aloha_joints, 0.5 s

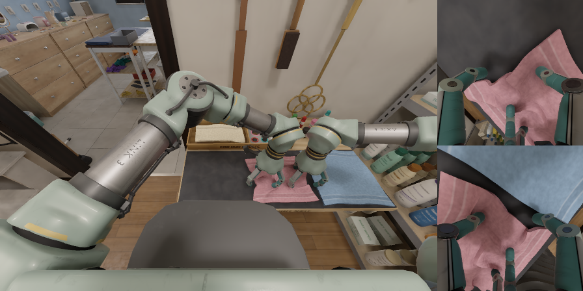R joints 104 58 -125 122 -122 88 37, 383 -329 21, -6 -10 -99, -100 0 6, 88, tips 0 -56 146, 44 26 147, -42 24 146. L joints 99 -20 -117 77 -93 82 67, 386 -167 21, -6 10 -99, 100 2 -6, 93, tips 0 57 147, 45 -26 147, -48 -27 146. Torso joints 269. Base. Head 0 49. Camera 103 -3 541, 66 0 -75, 0 -100 0
[1.732, -0.353, -2.035, 1.339, -1.627, 1.429, 1.169, 0.66, 0.000, 0.057, 0.147, 0.045, -0.026, 0.147, -0.048, -0.027, 0.146, 1.820, 1.019, -2.178, 2.134, -2.121, 1.532, 0.644, 0.62, 0.000, -0.056, 0.146, 0.044, 0.026, 0.147, -0.042, 0.024, 0.146, 0.269, 0.000, 0.000, 0.000, 0.000, 0.849]

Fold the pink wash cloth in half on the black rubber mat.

[1.729, -0.369, -2.042, 1.323, -1.618, 1.448, 1.148, 0.07, 0.000, 0.019, 0.141, 0.010, -0.006, 0.140, -0.010, -0.006, 0.140, 1.814, 1.007, -2.185, 2.142, -2.132, 1.543, 0.662, 0.22, 0.000, -0.032, 0.144, 0.018, 0.010, 0.141, -0.016, 0.010, 0.140, 0.268, 0.000, 0.000, 0.000, -0.001, 0.849]
